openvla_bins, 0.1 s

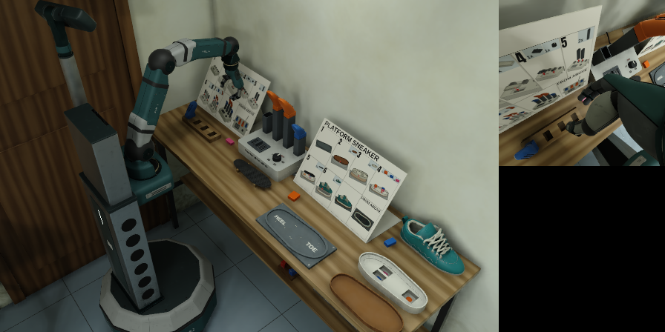R -96 -339 2140, -50 41 76, 69 72 7, 50, tips 15 14 124, 21 79 126, 4 79 125. Base. Camera 1370, -2 -76 -66

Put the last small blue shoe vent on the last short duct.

114 127 143 127 103 107 135 128 128 128 128 128 128 128 128 128 128 128 128
